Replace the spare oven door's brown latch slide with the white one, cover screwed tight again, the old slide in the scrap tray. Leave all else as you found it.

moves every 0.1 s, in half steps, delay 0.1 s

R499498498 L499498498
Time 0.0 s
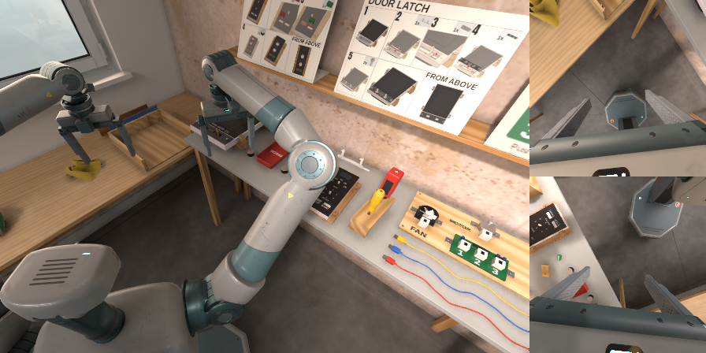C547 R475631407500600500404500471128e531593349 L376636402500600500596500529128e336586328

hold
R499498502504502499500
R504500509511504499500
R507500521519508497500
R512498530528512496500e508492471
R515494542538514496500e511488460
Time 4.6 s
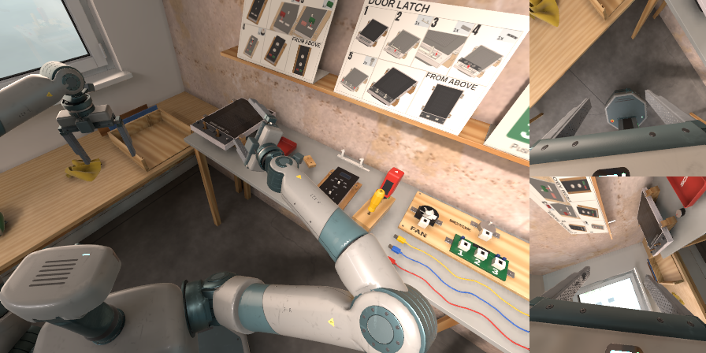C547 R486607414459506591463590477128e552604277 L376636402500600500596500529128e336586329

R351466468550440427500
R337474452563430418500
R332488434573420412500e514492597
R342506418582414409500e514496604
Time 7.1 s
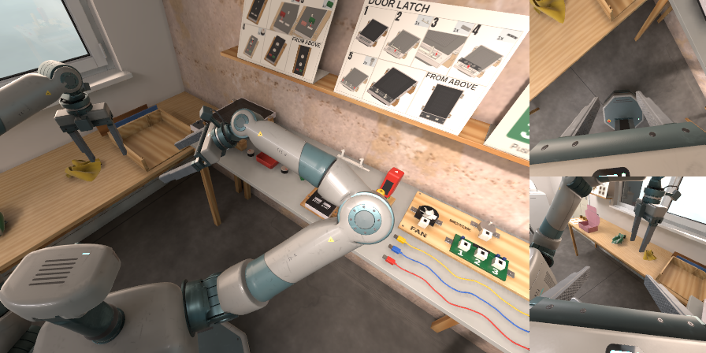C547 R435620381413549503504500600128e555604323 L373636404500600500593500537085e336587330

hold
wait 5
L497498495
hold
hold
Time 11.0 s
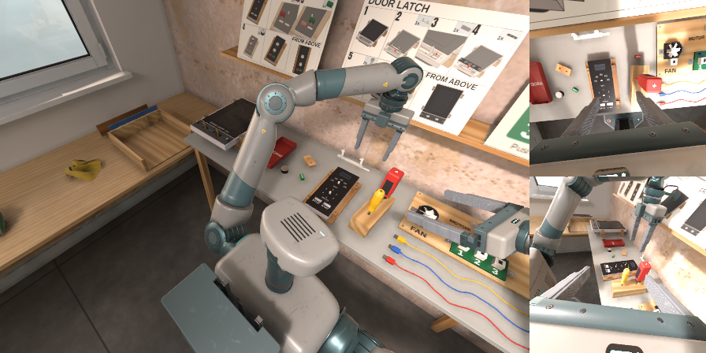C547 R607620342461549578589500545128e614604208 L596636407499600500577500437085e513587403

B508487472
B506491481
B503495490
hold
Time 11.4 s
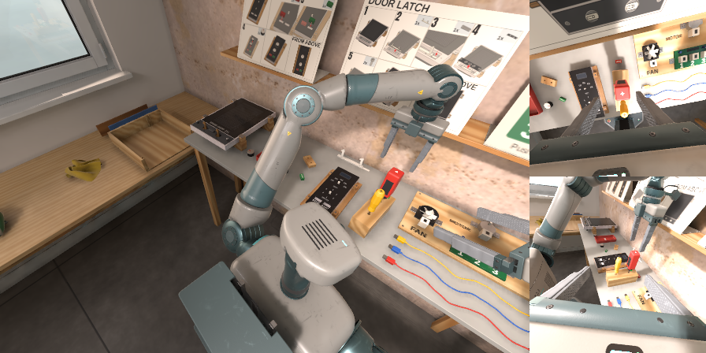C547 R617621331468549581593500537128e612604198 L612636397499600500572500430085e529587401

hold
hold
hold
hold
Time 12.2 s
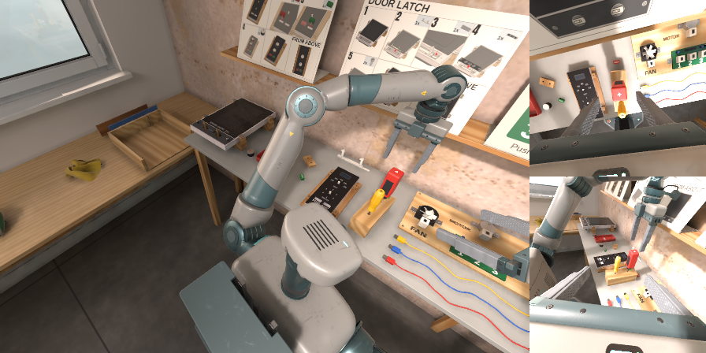C547 R617621330468550581593500537128e612604197 L613636397500600500571500430085e530587400

R514518465492480498500e516504509
R520524452490474497500e518506509
R521526439490466499500e526508511
R525528426490460499500e530510513
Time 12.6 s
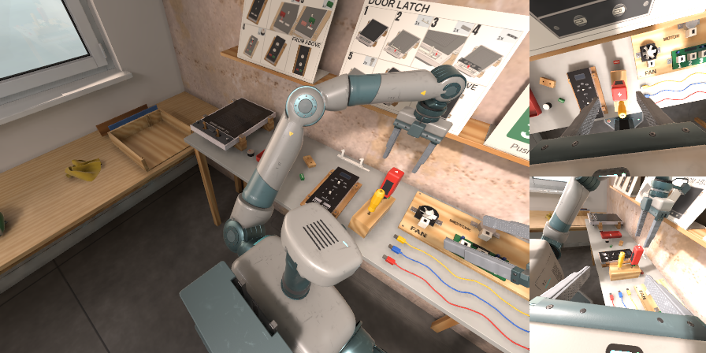C547 R620623325461553575589500546128e615605197 L613636397500600500571500430085e530587400

R526528416491456502500e534512514
R527526404495452503500e534514514
R527522396498450506500e533514516
R527516391502448507500e533516516
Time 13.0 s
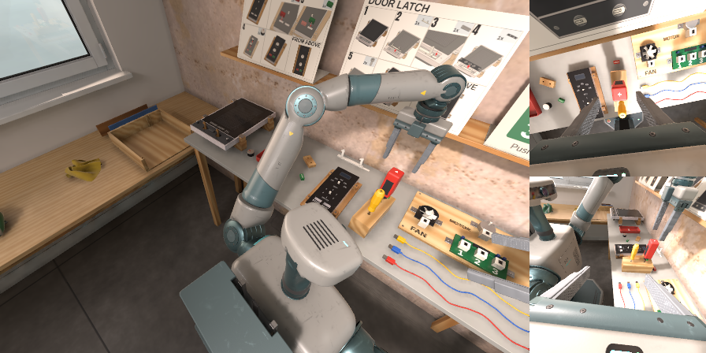C547 R625628312445556562576503565128e620608199 L613636397500600500571500430085e530587400

R527512389506448508500e533516516
R525506391508450508500e531514515
R523502396509456511500e529512514
R520500408509462511500e525512513
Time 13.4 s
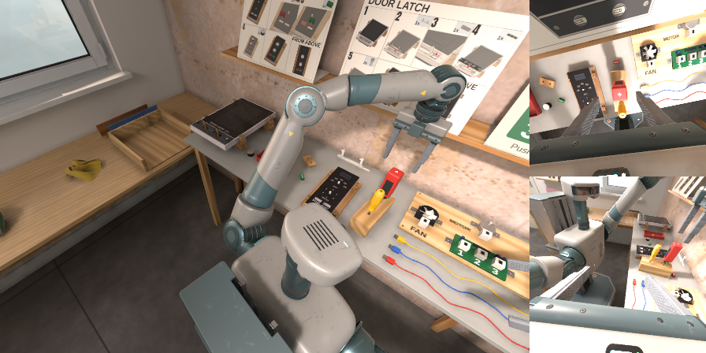C547 R630631295427551545555503584128e624611200 L613636397500600500571500430085e530587400

R516498421509468511500e521510512
R511498439508474508500e518508511
R506498458507482506500e514504508
R503498476
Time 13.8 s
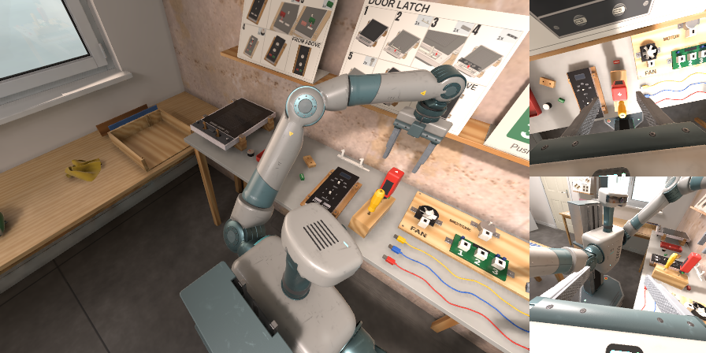C547 R634631281417544533538501593128e627613201 L613636397500600500571500430085e530587400

hold
hold
hold
hold
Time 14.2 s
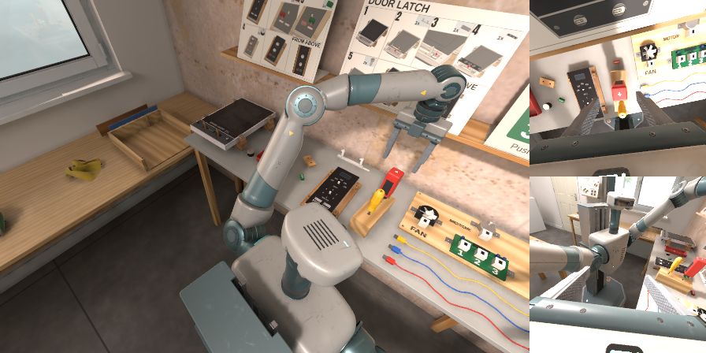C547 R634631278415542530534500594128e628613201 L613636397500600500571500430085e530586400

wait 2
R496498499
R497500495
R496502493502502499500
R497502489
R496504486502504499500
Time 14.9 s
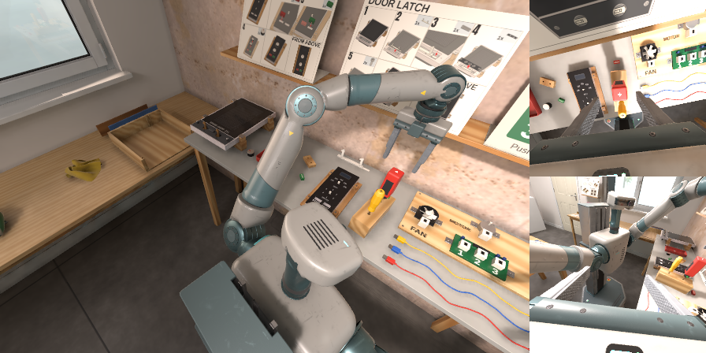C547 R634631277415543531534500594128e628614201 L613636397500600500571500430085e530586400

R496506484502504501500
R496508484504506501500
R497510482504506499500
R497510481504506499500
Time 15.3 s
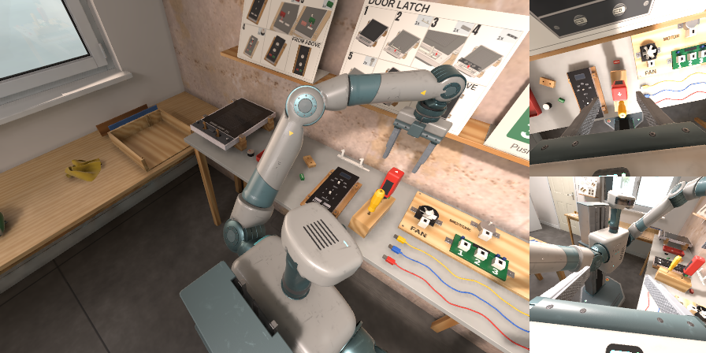C547 R634633275416542534537498593128e627617197 L613636397500600500571500430085e530586400

R497512481504506499500
R495516480506506500500
R495518480506506500500
R496520478506506502500
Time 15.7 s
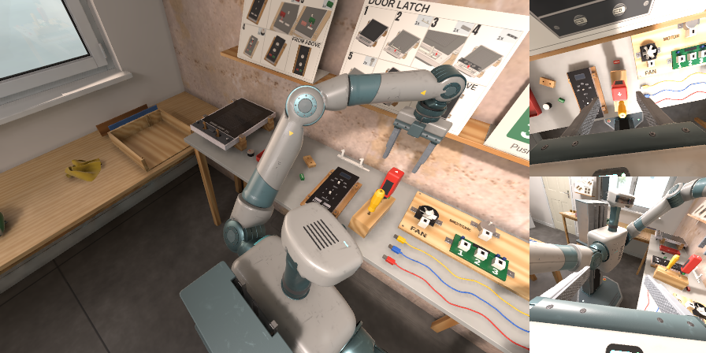C547 R634635271417541538540495592128e626622192 L613636397500600500571500430085e530586401

R495522480508506502500
R495524482508506502500
R494526484508506500500
R495528488508504500500
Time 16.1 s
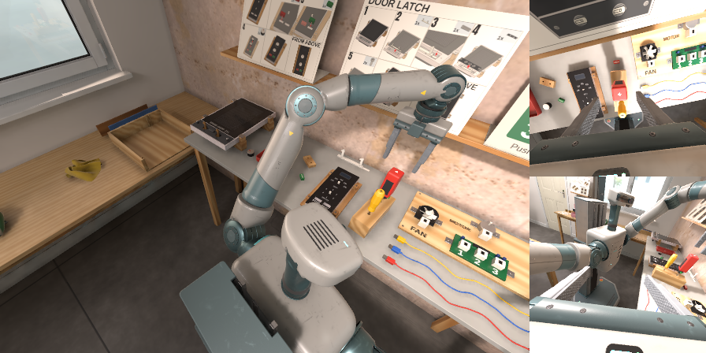C547 R634639268418538543544492590128e625630186 L613636397500600500571500430085e530586401

R494530492508504500500e508564477
R493532496508502502500e512572479
R492532500510500503500e517576484
R491532504510500503500e520576489
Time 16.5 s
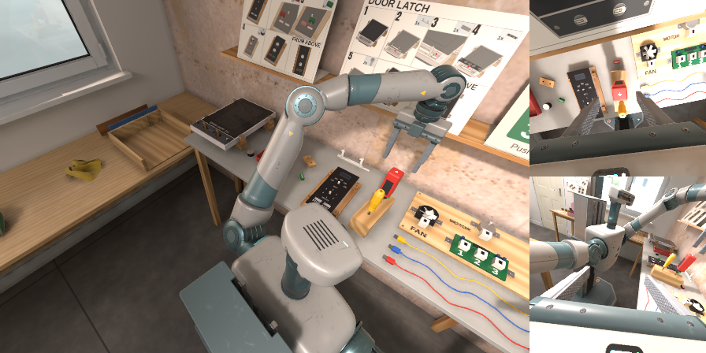C547 R634644267419535547546488588128e625640182 L613636397500600500571500430085e530587401

R490532512510498501500e523576494
R489530516510498501500e527580499
R487530523508496500500e530578504
R484530529508494500500e534576512
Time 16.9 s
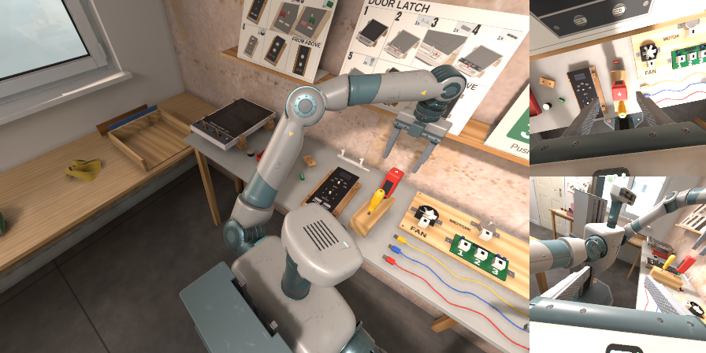C547 R632650268418531548545483588128e628652180 L613636397500600500571500430085e530587400

R482528534509492498500e540574520
R480524540509492498500e545574525
R477520545509490496500
R475518551507488496500
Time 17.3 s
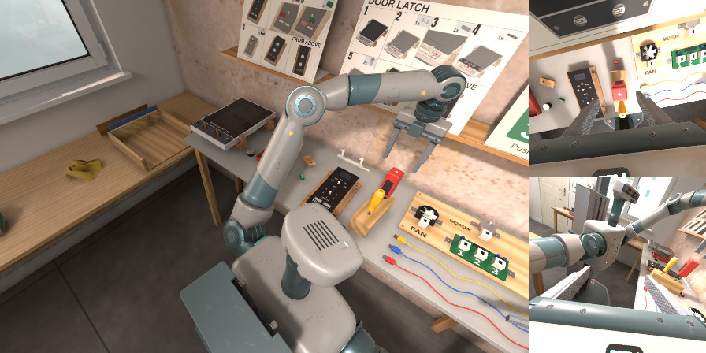C547 R630655274416529546541479589128e634664182 L613636397500600500571500430085e530587401

R470514554506486493500e555556549
R467512559506486493500e556546558 Le504498501
R462506562505486491500e556536559
R459504563505484489500e558526566
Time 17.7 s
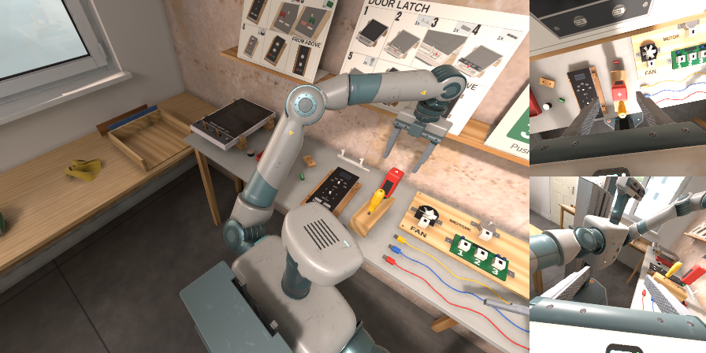C547 R626657283414531540533475591128e642673190 L613636397500600500571500430085e530586401

R454500566504484487500e557516570
R450498565502484484500e556506574
R444496565502484484500e554496580
R440494564501482482500e553486584 Le507500498
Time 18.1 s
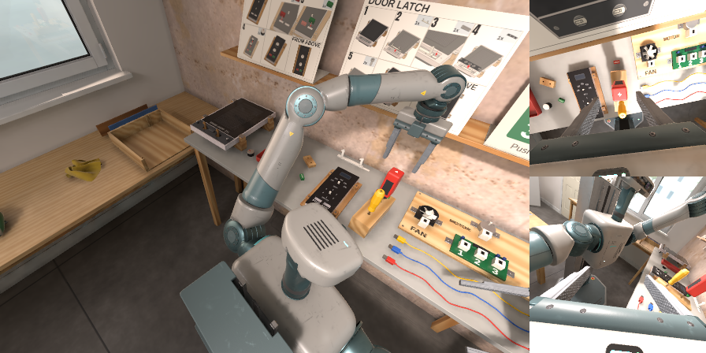C547 R618658294413537533523471593128e652677201 L613636397500600500571500430085e530587400

R438494564502482480500e551476585
R435492561500482477500e546464588 Le504500501
R432494556498484477500e540454586
R430494551499484475500e534444585
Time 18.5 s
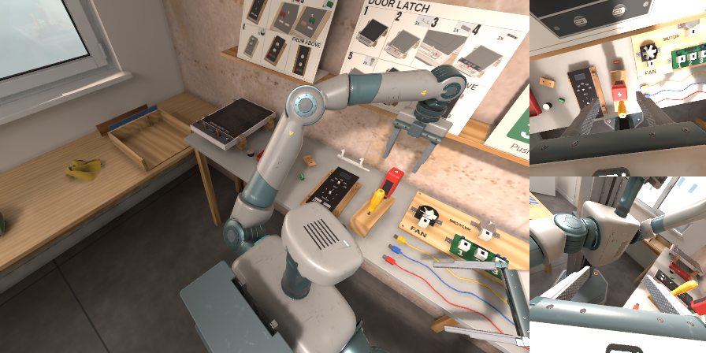C547 R609657304415547524509469595128e660673216 L613636397500600500571500430085e530586400

R430496549497486472500e529438581
R429498544498486470500e524430586
R430502543498488470500e517426580
R430504536498488470500e509420577
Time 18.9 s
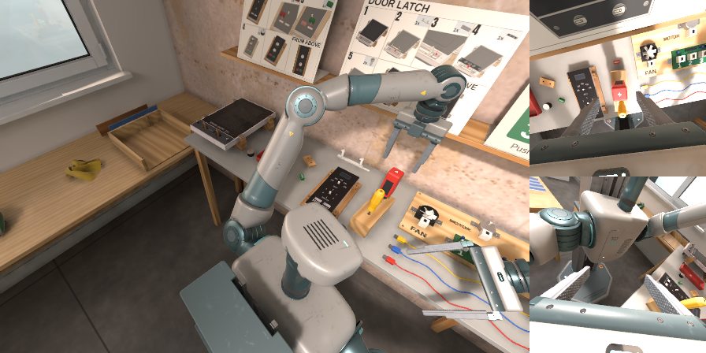C547 R597657312421560515496470595128e665663230 L613636397500600500571500430085e530587400

R433508533497490468500e503414571
R436510530497490468500e496408567
R439512526497492466500e488404563
R444516522497492466500e481404559
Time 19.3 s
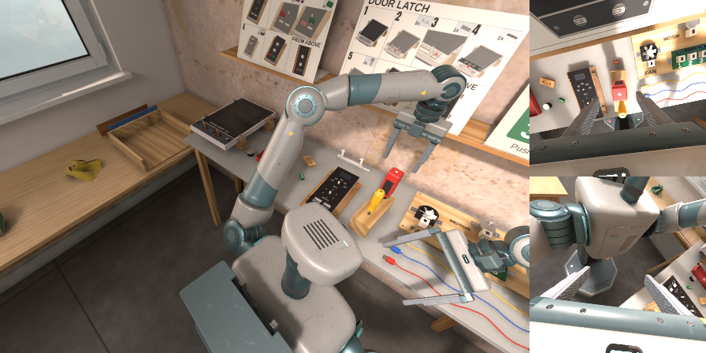C547 R587659317433573509484474595128e666649242 L613636397500600500571500430085e530587400

R447518518497494466500e475404553
R452520516497494466500e469404550
R458522515497496466500e465406544
R463524512497496466500e461408541
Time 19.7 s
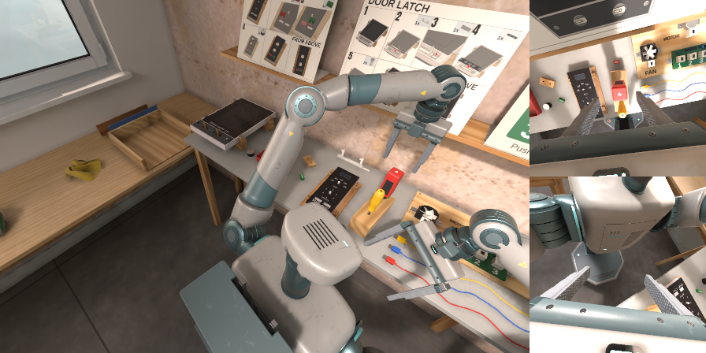C547 R578662320448585505476479595128e663633252 L613636397500600500571500430085e530587400

R468524510497498468500e457410536
R473524509499498468500e454414531
R477524506499500468500e451418526
R482524505498500470500e448424523
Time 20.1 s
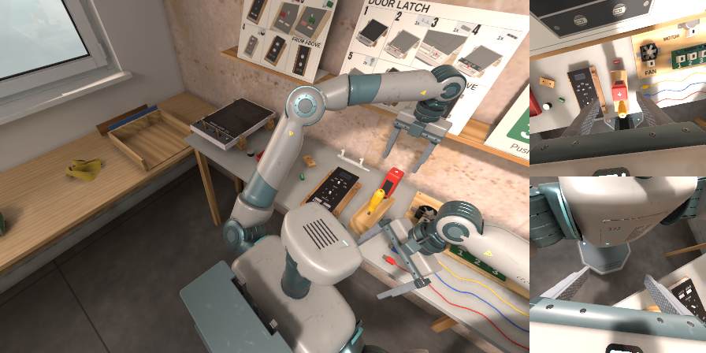C547 R574666322464593503471486595128e655618258 L613636397500600500571500430085e530586400

R484522504498500470500e448426521
R489520503499500473500e447432518
R493518502499500473500e448438514
R496518501501502475500e449444511
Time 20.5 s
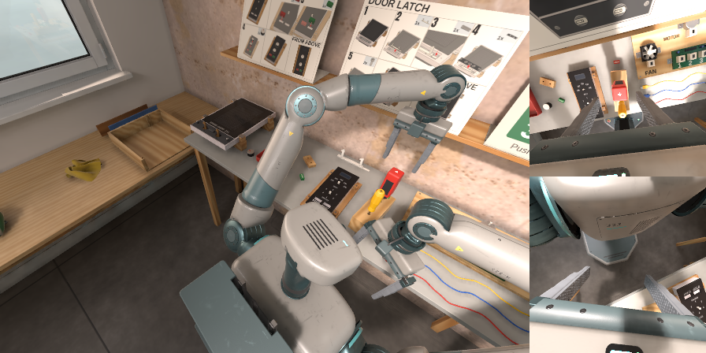C547 R572670322480598502469492595128e646605262 L613636397500600500571500430085e530587400

R498518499500502477500e452448509
R500514500500502479500e454454508
R502514499499502481500e457458506
R502512499499502483500e459464505
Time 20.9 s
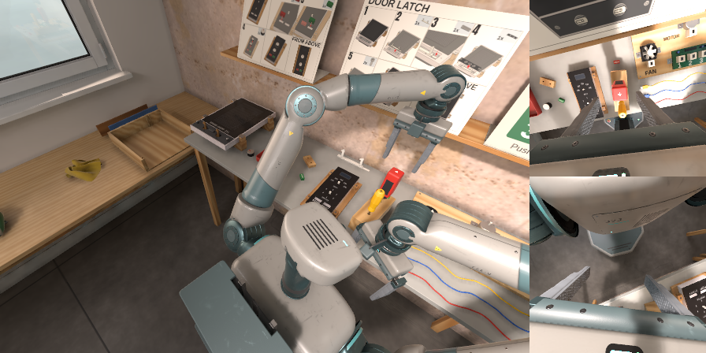C547 R572673322493600502470496595128e638596263 L613636397500600500571500430085e530586400

R502510499501502484500e462468504
R502508499500502485500e465472505
R502506499499502487500e470476504
R502504499501502490500
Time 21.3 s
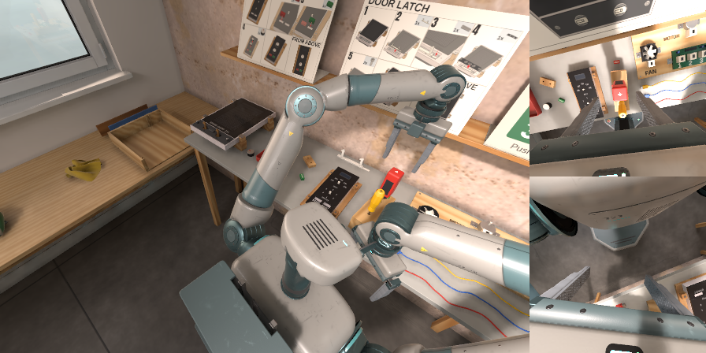C547 R572675322502600502471499596128e631590264 L613636397500600500571500430085e530587400

R501504498500502492500
hold
R500502500499500496500
R500500500501500498500
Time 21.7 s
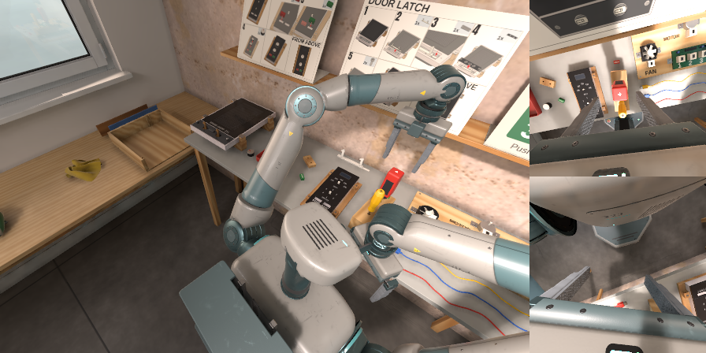C547 R573676322506600502471500596128e628587264 L613636397500600500571500430085e530587400

hold
hold
hold
hold
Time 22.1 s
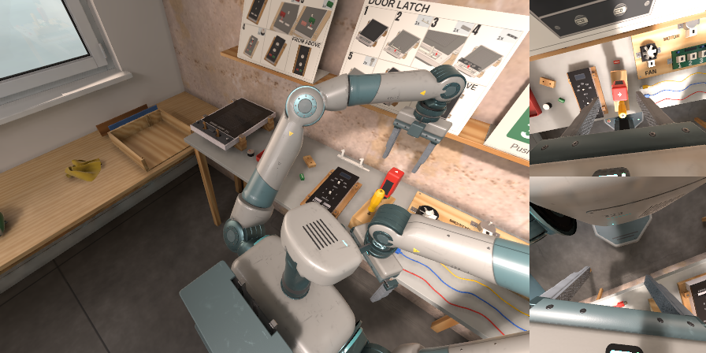C547 R573676322506600502471500596128e627587264 L613636397500600500571500430085e530587400

L500526494500504500500
L503556490500508500500
L503580490e499512525
L500588494e497512526
L497590497e497514526
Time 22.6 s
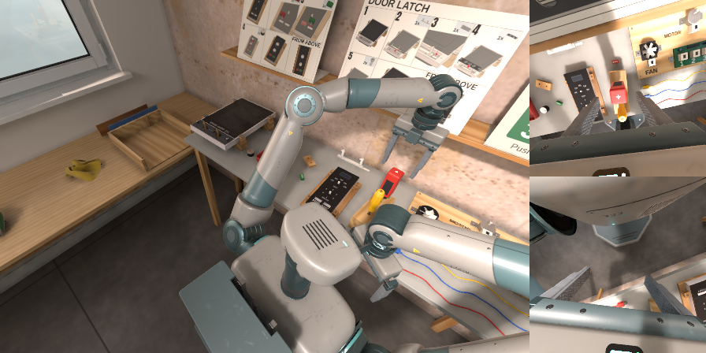C547 R573676322506600502471500596128e627587264 L614643396499600500569500428085e530588402

L496588499e499516527
L496578499
L498562499
L498540499
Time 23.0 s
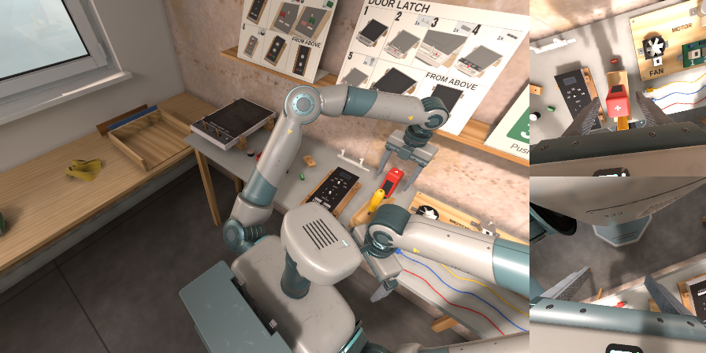C547 R573676322506600502471500596128e627587264 L614658396500600500569500427085e529590406

hold
hold
hold
hold
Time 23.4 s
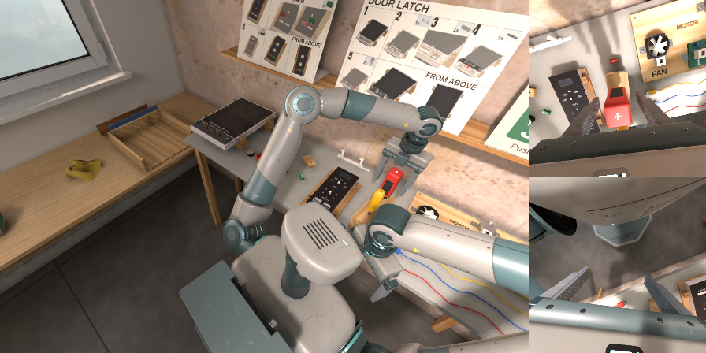C547 R573676322506600502471500596128e627587264 L614663396500600500569500427085e530591408

L498498499500500500460
L498498499501500498460
L499498498501500498460
L497498497500500500460
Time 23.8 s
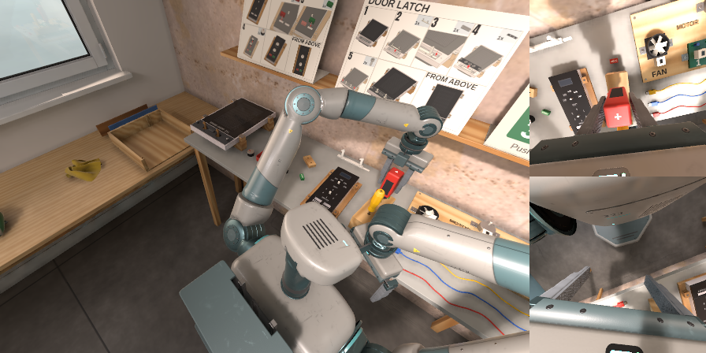C547 R573676322506600502471500596128e627587264 L614663396500600500569500427043e530591408

L498498499500500500460
L496498499500500500490
L496498499500500500490
L496498499500500500490
hold
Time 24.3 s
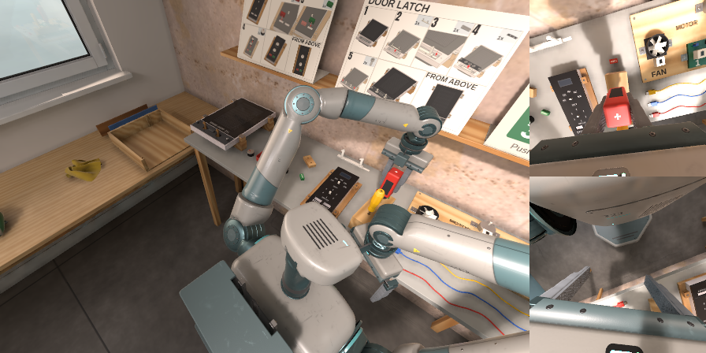C547 R573676322506600502471500596128e627587264 L614663395501600500569500427042e529591408

hold
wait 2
R509476521497512510495e513510499 L498460499
R519452543495526517490e523520498 L498422499
R528434562495536526500e533526501 L498388499
